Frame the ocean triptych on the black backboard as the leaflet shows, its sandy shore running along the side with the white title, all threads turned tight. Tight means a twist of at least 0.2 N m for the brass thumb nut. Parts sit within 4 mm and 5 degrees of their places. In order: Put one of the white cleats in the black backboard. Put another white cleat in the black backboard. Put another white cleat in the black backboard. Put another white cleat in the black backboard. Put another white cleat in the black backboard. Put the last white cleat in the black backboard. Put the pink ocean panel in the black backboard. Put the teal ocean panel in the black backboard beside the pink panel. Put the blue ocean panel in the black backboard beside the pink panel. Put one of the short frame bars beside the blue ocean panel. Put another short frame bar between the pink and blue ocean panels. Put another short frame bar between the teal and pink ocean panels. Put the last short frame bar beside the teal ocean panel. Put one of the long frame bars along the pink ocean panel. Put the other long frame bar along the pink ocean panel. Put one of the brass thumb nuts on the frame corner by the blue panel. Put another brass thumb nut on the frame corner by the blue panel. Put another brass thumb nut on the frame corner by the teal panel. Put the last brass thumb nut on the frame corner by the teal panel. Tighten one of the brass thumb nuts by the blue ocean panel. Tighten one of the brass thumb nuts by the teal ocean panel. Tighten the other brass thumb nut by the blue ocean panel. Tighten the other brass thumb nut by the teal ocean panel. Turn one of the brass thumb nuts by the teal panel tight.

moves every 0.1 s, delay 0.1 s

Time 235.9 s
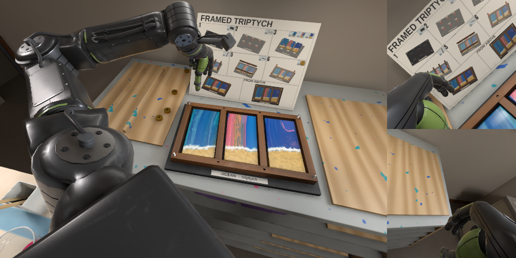C550 R623573251500600500576500565029t515525624i524568626m506569625r490540566l479539560e610547162 L505589379501600500464500407070t515495624i523411625m506409625r490460566l479461560e421553342 E549550

L475511520500488500500t500495500i500505500m500505500
L475511520500488500500t500496500i500505500m500505500
L476511521500489500500t500496500i500505500m500505500
L475511521500489501500t500496500i500505500m500505500
L475511520500488501500t500496500i500505500m500505500
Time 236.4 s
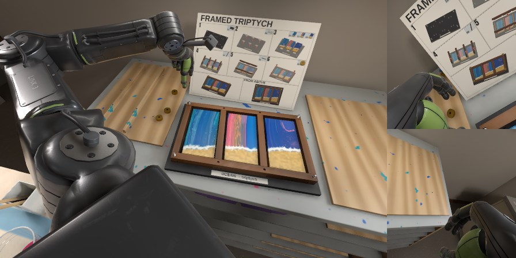C550 R623573251500600500576500565029t515525624i524568626m506569625r490540566l479539560e610547162 L491596390501600500485500401056t515489624i523419625m506417625r490460566l479461560e415551338 E549550

L475512520500488500500t500496500i500505500m500505500
L477514519501489500500t500496500i500505500m500505500
L480518516501491500500t500496500i500504500m500505500
L486520512500493500500t500496500m500505500
L493521506500496500500t500496500
